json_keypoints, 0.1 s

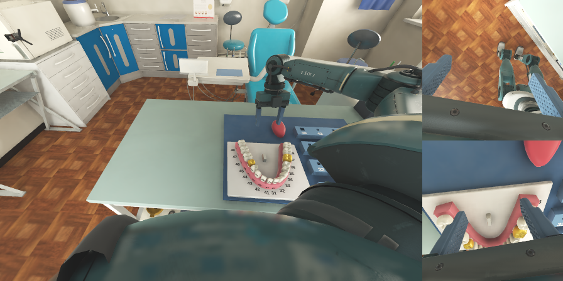R 392 -474 118, -25 10 -96, -43 -90 2, 75. L 361 321 471, 0 0 -100, 0 -100 0, 110. Base. Head -30 48. Camera 97 -40 533, 58 -33 -74, -50 -87 0
{"right": {"points": [422.3, -486.5, 233.4, 412.2, -431.5, 117.2, 371.5, -516.9, 118.8]}, "left": {"points": [360.8, 320.9, 590.6, 360.8, 255.8, 470.7, 360.7, 385.8, 470.5]}, "base": [0.0, 0.0, 0.000], "head": [-0.525, 0.839]}

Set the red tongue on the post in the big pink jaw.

{"right": {"points": [411.1, -535.2, 235.4, 413.0, -486.2, 116.1, 369.9, -570.4, 118.4]}, "left": {"points": [360.8, 320.9, 590.6, 360.9, 255.8, 470.6, 360.8, 385.8, 470.5]}, "base": [0.1, 0.2, 0.000], "head": [-0.522, 0.838]}
